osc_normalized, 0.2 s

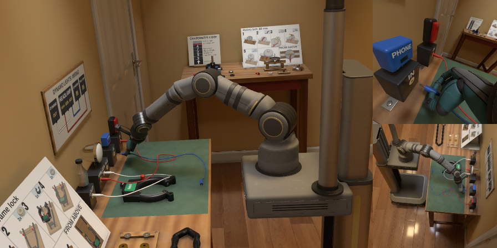R 630 -271 34, 49 10 -87, -5 -99 -14, 2, tips 16 28 90, 16 47 92, 5 37 54. Base. Camera 231 1264 738, 9 -93 -35, -99 -6 -8

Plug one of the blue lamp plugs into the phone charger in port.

[0.008, 0.003, 0.003, 0.001, 0.001, 0.012, 0.99, 0.000, 0.000, 0.000, 0.000, 0.000, 0.000, 0.000, 0.000, 0.000, 0.000, 0.000, 0.000]
